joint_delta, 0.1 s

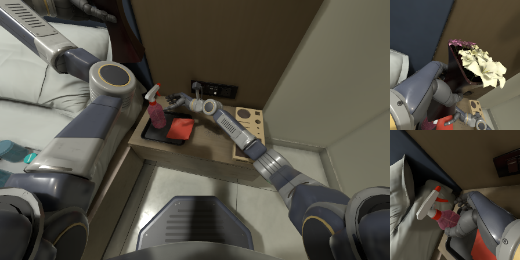R joints 9 45 -52 63 75 -31 43, 609 133 164, -10 95 -29, 98 5 -18, 73, tips 15 7 125, 21 95 126, 4 93 126, -13 89 122, -28 91 109. L joints 0 95 59 60 3 -114 8, 622 236 509, 3 -91 -42, -100 -3 -1, 45, tips 15 -19 124, 21 -79 125, 4 -79 125, -13 -79 122, -27 -80 109. Torso joints 153. Base. Head 0 54. Camera 107 1 652, 58 0 -82, 0 -100 0

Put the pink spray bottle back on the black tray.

R521521460542358456613494t500501499i500491499m500495499r500498500l500498501 L501501499500500500501485t504455481i499528493m500513497r500506499l500503500
